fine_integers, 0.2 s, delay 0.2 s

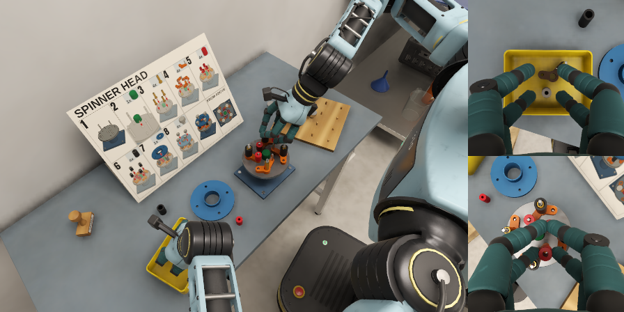R 395 -7 163, 36 32 -87, 66 -75 0, 0, tips 19 -5 131, 19 8 131, -19 14 131, -19 -16 131. L 428 336 94, 49 5 -87, 11 -99 0, 24, tips 18 20 131, 19 -20 131, -19 -20 131, -19 20 131. Base. Camera 184 406 739, 36 -44 -82, -82 -57 -5
39523,-670,16311,-26915,-10195,-6991,0,1887,-484,13090,1857,823,13080,-1857,1391,13068,-1857,-1576,13090,42812,33619,9441,-30098,-1676,-7901,2386,1833,1999,13113,1857,-2007,13126,-1857,-2049,13144,-1857,2040,13102,0,0,0

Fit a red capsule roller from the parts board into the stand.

39617,-545,12678,-26898,-10217,-6996,29,1887,-171,12970,1857,502,12964,-1857,918,12910,-1857,-1108,12938,42825,33624,9431,-30093,-1671,-7898,2374,1833,1993,13116,1857,-1996,13131,-1857,-2083,13138,-1857,1995,13089,-2,2,1
